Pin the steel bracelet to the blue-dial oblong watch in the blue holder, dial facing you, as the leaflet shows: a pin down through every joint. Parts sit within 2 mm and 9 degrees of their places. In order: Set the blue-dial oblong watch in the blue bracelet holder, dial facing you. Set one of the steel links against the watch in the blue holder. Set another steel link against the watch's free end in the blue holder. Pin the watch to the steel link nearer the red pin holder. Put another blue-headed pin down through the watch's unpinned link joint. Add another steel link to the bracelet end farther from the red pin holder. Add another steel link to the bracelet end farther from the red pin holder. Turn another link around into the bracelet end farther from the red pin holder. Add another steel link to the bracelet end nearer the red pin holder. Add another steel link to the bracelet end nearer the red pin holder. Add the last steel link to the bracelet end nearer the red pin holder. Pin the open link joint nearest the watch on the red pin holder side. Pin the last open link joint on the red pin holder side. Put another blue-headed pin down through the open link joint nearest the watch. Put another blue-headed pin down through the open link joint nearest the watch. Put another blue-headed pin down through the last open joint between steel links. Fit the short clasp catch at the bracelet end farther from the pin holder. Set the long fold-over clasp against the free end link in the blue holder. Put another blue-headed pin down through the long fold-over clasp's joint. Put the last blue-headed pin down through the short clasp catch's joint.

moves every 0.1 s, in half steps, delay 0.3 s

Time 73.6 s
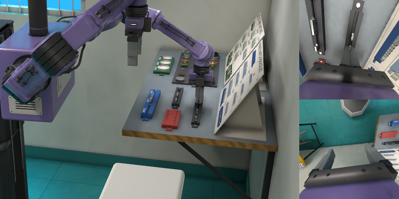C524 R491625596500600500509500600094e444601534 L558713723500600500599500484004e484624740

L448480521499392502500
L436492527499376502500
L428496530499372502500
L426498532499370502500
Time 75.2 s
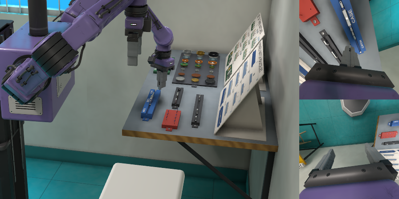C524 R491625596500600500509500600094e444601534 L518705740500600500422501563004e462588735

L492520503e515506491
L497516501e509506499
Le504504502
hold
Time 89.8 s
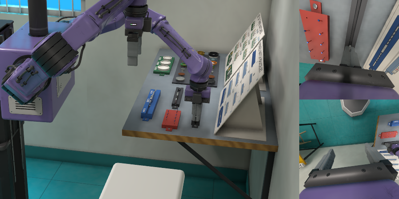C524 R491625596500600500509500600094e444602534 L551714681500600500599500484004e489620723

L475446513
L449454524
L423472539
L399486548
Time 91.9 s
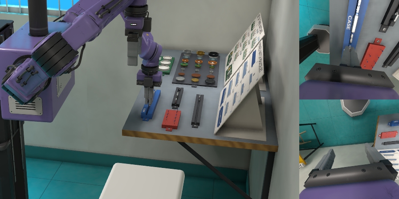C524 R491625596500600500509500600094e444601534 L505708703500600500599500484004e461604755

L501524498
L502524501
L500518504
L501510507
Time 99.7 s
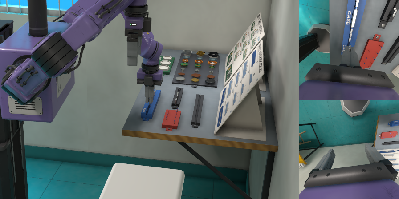C524 R491625596500600500509500600094e444601534 L505706700500600500599500484004e462602753

hold
hold
L500508500
L500516500
L500524500
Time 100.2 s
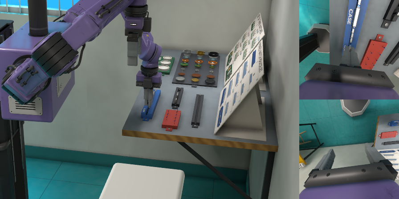C524 R491625596500600500509500600094e444601534 L505708700500600500599500484004e463603753

L500524500
L501518503
L501510507
L502502510
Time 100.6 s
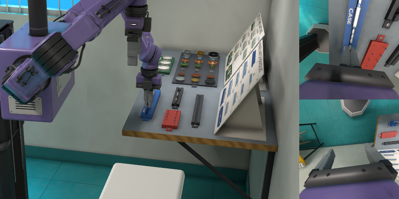C524 R491625596500600500509500600094e444601534 L505711700500600500599500484004e464603752

L503502514
L503502514
L502502512
hold
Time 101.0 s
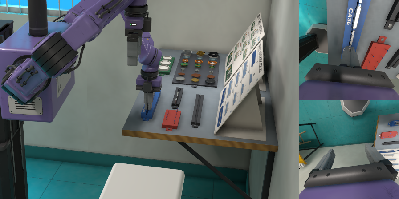C524 R491625596500600500509500600094e444601534 L505713701500600500599500484004e465604752

hold
hold
L501502503500500500510
hold
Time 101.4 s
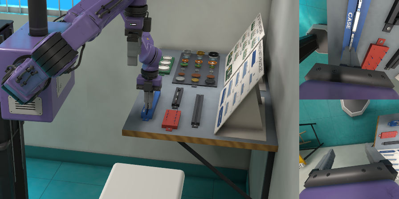C524 R491625596500600500509500600094e444601534 L505713702500600500599500484004e464605753

hold
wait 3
L500488500
L498466499
L506454492e483486504
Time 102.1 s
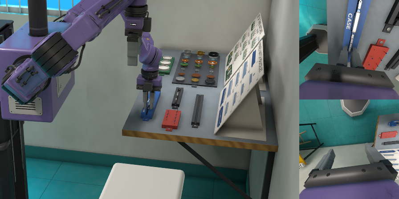C524 R491625596500600500509500600094e444601534 L505713703500600500599500484014e464605753

L516458477e500488489
L535472454e528492464
L552486429e555494436
L565496408e569500419
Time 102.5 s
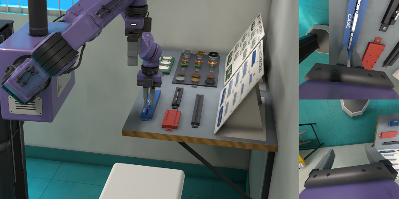C524 R491625596500600500509500600094e444601534 L506708702501600500599499484014e462603754

L568500401
L559508412
L545518434
L528526460
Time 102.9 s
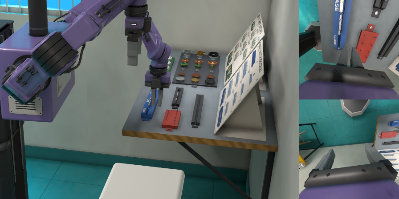C524 R491625596500600500509500600094e444601534 L515705690500600500599500484014e469602745

L515530480
L505524493
hold
hold
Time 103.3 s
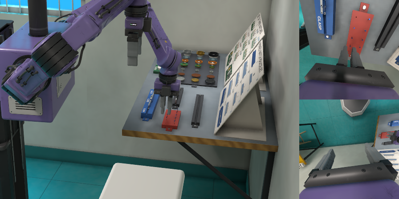C524 R491625596500600500509500600094e444601534 L522708679500600500599500484014e478604733

hold
hold
hold
L500508500
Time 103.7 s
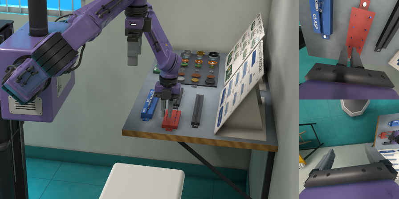C524 R491625596500600500509500600094e444601534 L522711679500600500599500484014e480606732

L500514500
L500516500
L500512500
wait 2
L500500500
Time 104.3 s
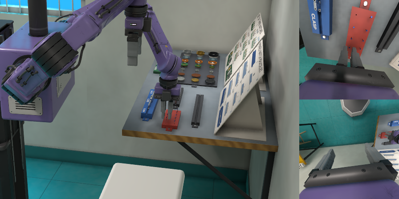C524 R491625596500600500509500600094e444602534 L523712679500600500599500484014e481607731

L500500500500500500486
hold
hold
hold
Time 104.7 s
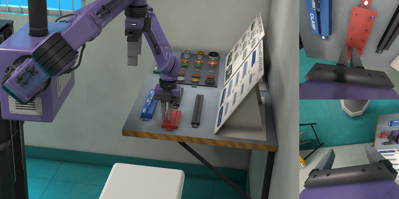C524 R491625596500600500509500600094e444602534 L523713679500600500599500484014e481607731

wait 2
L500480500
L499462502
L492440514e473476528
L482436532e462474543
L471450557e452480562
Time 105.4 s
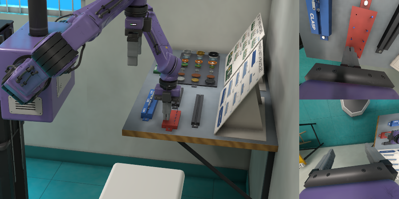C524 R491625596500600500509500600094e444602534 L523713679500600500599500484002e481607731

L461474581
L452492597
L449498604
L449502600
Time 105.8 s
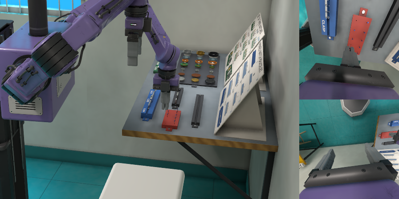C524 R491625596500600500509500600094e444601534 L520703683501600500599499484002e475602738

L454504589e431520575
L462506569
L475508548
L486508527
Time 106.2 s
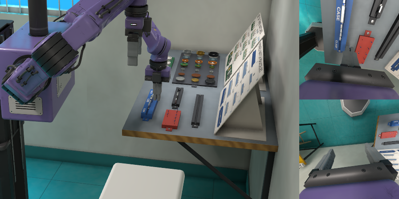C524 R491625596500600500509500600094e444602534 L512701700501600499599499484002e463602752

L495510513
hold
hold
hold
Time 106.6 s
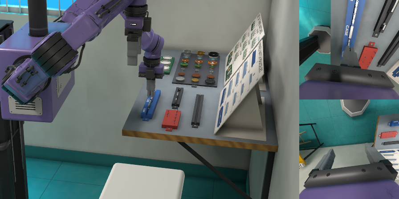C524 R491625596500600500509500600094e444602534 L507703710500600499599499484002e455605761

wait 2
L500504500
L502510501
L501514503
L502514501
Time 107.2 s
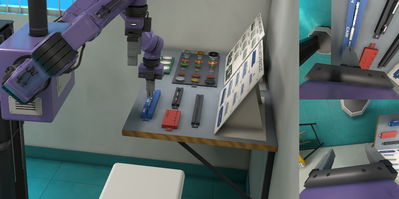C524 R491625596500600500509500600094e444602534 L507704710500600500599500484002e455605761

L500510500
hold
hold
hold
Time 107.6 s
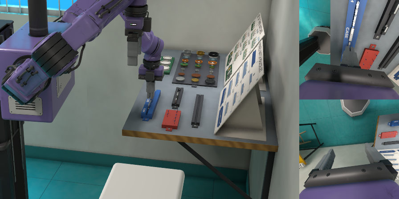C524 R491625596500600500509500600094e444602534 L507705711500600500599500484002e456606760

L500506500
L500512500
L500512500
hold
hold
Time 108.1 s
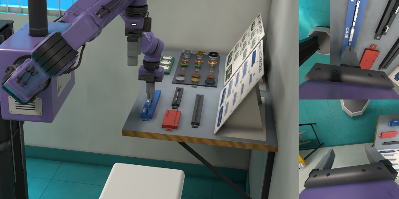C524 R491625596500600500509500600094e444602534 L507706711500600500599500484002e456606760

hold
hold
hold
L500506500
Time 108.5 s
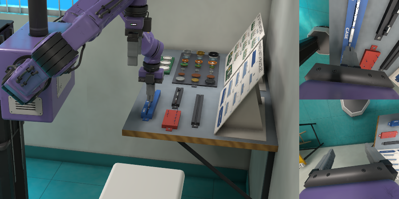C524 R491625596500600500509500600094e444602534 L507708711500600500599500484002e457607760

L498510499
L498512499
L498508499500500500512
L500504500
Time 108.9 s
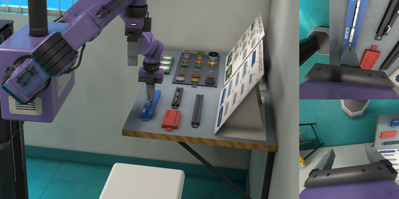C524 R491625596500600500509500600094e444602534 L507708711500600500599500484002e457607760

hold
hold
hold
hold
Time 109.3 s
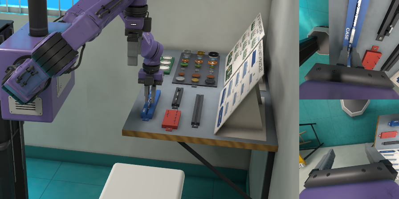C524 R491625596500600500509500600094e444602534 L507710710500600500599500484014e458607760

L500490500
L502480496
L511474485
L523476466
L544484438e552488448
L560492415e574492427
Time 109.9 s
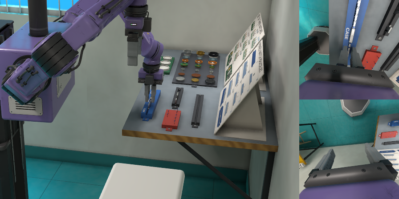C524 R491625596500600500509500600094e444602534 L507708710500600500599500484014e457607760

L566498400e582498415
L566504402
L551512420
L537522444
